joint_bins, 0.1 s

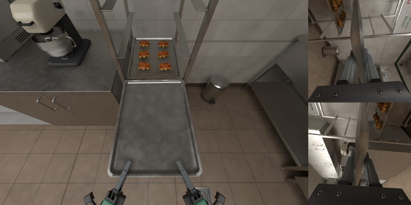R joints 2 -45 134 -91 27 0, 263 -102 958, 91 41 -3, -2 -2 -100, 20. L joints -1 -46 133 -85 23 -4, 262 103 955, 92 -40 -2, 2 1 100, 20. Torso joints 244. Base. Head 0 60. Camera 266 0 1464, 50 0 -87, 0 -100 0

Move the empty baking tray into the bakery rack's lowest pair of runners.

128 128 128 129 128 127 0 128 128 128 129 128 127 0 121 128 128 128 128 128
